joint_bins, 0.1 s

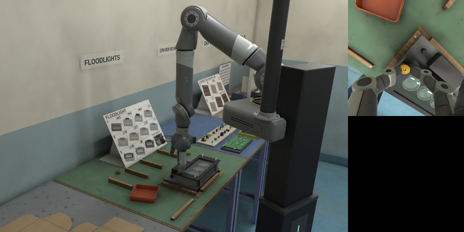R joints -32 52 2 130 42 -3 22, 355 202 110, 0 0 -100, 88 -48 0, 16, tips 0 -21 176, 30 125 157, 0 19 178, -30 124 157. Torso joints 989. Base. Camera -789 1114 830, 76 -57 -31, -59 -81 4

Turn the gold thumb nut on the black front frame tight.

127 128 127 128 105 129 106 27 128 128 128 128 128 128 128 128 128 128 128 128 128 128 128 128
